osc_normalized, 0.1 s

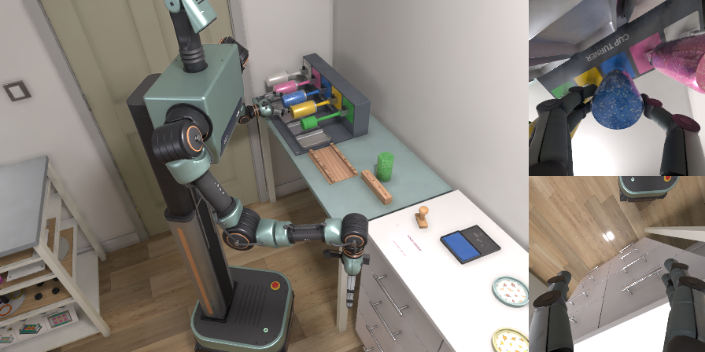R 507 -246 931, 0 0 -100, 0 100 0, 126, tips 0 -75 146, 12 74 147, -12 74 147. L 148 724 954, 86 51 3, -45 73 50, 53, tips 0 37 145, 12 -34 146, -12 -33 146. Base. Camera 496 -931 1976, -22 71 -66, 97 21 -10

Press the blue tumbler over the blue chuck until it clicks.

[-0.006, -0.004, 0.003, 0.000, 0.000, 0.000, -1.00, 0.000, 0.000, 0.000, 0.000, 0.000, 0.000, 0.000, 0.000, 0.000, 0.033, 0.018, -0.001, 0.000, 0.000, 0.000, 0.39, 0.000, 0.000, 0.000, 0.000, 0.000, 0.000, 0.000, 0.000, 0.000, -0.003, -0.002, 0.002]
